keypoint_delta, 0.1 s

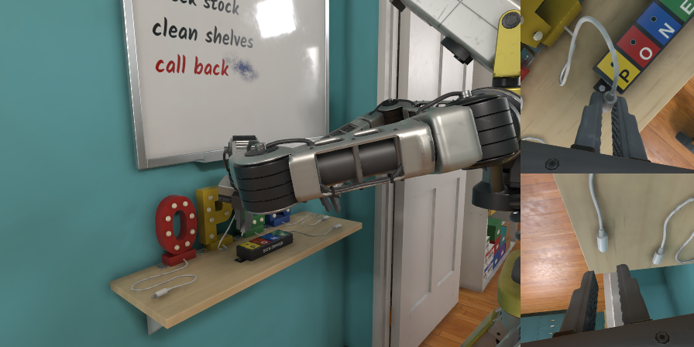R 214 308 1094, 38 82 43, -79 5 61, 21. L -50 279 866, -6 93 37, 96 16 -24, 11. Camera 381, -1 17 98, 100 4 0

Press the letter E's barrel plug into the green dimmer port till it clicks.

R496515502510496495517493502 L502510500496483534516488526
